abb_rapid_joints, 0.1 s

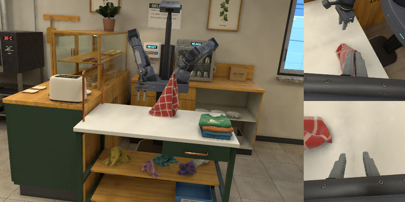R joints -6 44 -1 120 -79 19 72, 432 -149 881, 23 2 -97, 12 -99 0, 35. L joints 24 42 44 77 -6 84 -97, 479 107 1129, -30 -60 -74, -89 45 0, 3. Torso joints 592. Base. Camera 2503 169 1452, -96 -11 -27, -13 99 6
T_ROB_R: MoveAbsJ [-6.2,44.0,-1.2,120.2,-78.9,18.9,72.4], vmax, fine, tool0;
T_ROB_R: g_MoveTo 34.7;
T_ROB_L: MoveAbsJ [24.2,42.2,44.5,77.0,-6.0,83.7,-97.1], vmax, fine, tool0;
T_ROB_L: g_MoveTo 2.6;
Set_torso [591.8];
Set_base [0.0,0.0,0.0];

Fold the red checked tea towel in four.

T_ROB_R: MoveAbsJ [-7.3,45.6,-0.7,118.7,-77.5,19.8,73.9], vmax, fine, tool0;
T_ROB_L: MoveAbsJ [26.5,42.0,43.9,78.7,-5.9,81.7,-98.0], vmax, fine, tool0;
T_ROB_L: g_MoveTo 5.6;
Set_base [0.0,-0.2,0.0];
